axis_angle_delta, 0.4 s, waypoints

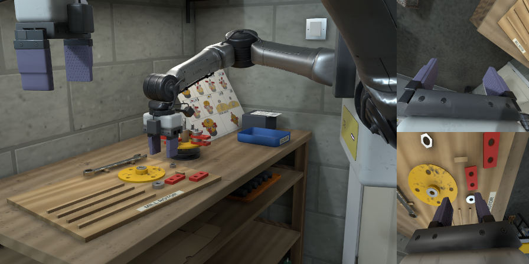R 538 -173 99, 0 0 -100, -94 35 0, 46. L 516 347 352, 0 0 -100, 0 -100 0, 94. Base. Camera 214 846 404, 21 -95 -23, -98 -21 -1

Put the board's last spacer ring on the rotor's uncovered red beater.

right position: 0.0 5.1 -3.8; rotation: 0.89 -0.18 0.42 0.2
left position: 0.0 0.0 0.0; rotation: -0.94 -0.34 -0.04 0.1
